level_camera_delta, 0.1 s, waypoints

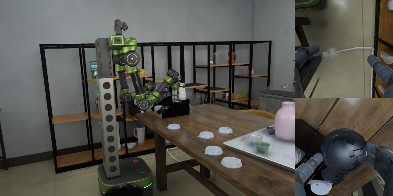R 237 346 1877, 2 100 1, -39 2 -92, 76, tips 0 -47 146, 12 46 147, -12 47 147. L 26 492 2467, 0 100 0, -15 0 99, 88, tips 0 53 146, 12 -52 147, -12 -52 147. Base. Camera 1276, -1 17 99, 100 5 0

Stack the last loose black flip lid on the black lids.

R435495563499504503485t500509500i500492500m500491500 L500500500500500500501t500499500i500501500m500500500 B500500501
